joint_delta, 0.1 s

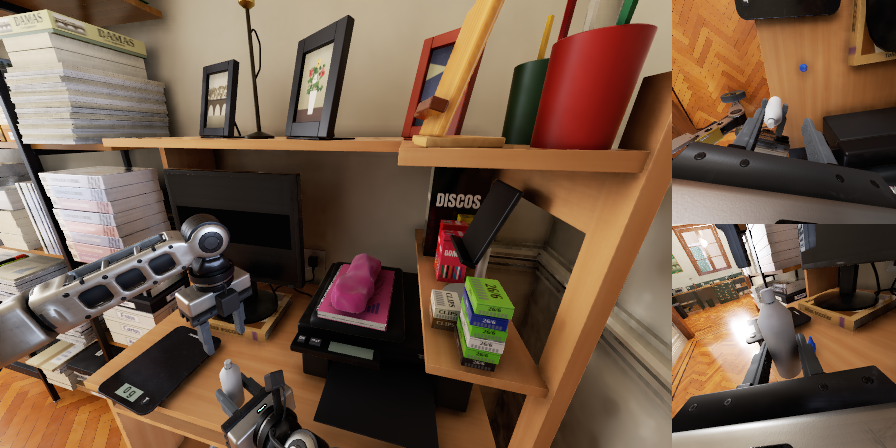R joints 46 -11 -91 60 -66 -12 -64, 419 309 845, 41 90 -14, 91 -41 1, 34. L joints 62 59 -53 102 78 -105 104, 441 324 950, 1 1 -100, 93 -37 1, 52. Torso joints 401. Camera 130 24 1315, 91 24 -34, 25 -97 0

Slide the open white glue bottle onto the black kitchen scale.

R500500500500500500500494 L473511498556505513524500
